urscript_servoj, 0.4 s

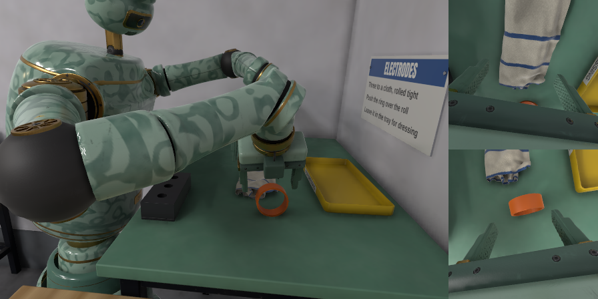R joints 100 63 -77 110 136 -87 -23, 507 -213 949, 7 53 -85, 99 4 11, 86. L joints 120 11 -98 93 135 -95 12, 489 -20 935, 0 -9 -100, 99 -10 1, 104. Torso joints 208. Base. Camera 446 -752 1184, -5 95 -30, 100 6 3
servoj([1.7526, 1.1061, -1.3499, 1.9178, 2.3681, -1.5163, -0.4081]) # right
rq_move(55) # right
servoj([2.0947, 0.1993, -1.7170, 1.6242, 2.3500, -1.6585, 0.2135]) # left
rq_move(14) # left
set_torso([0.208])
set_base([0.000, 0.000, 0.0000])

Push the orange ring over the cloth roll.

servoj([1.7223, 1.0765, -1.3553, 1.9087, 2.3283, -1.4849, -0.4203]) # right
servoj([2.0586, 0.1982, -1.7322, 1.6180, 2.3045, -1.6445, 0.2022]) # left
rq_move(5) # left
set_base([0.000, 0.000, 0.0002])
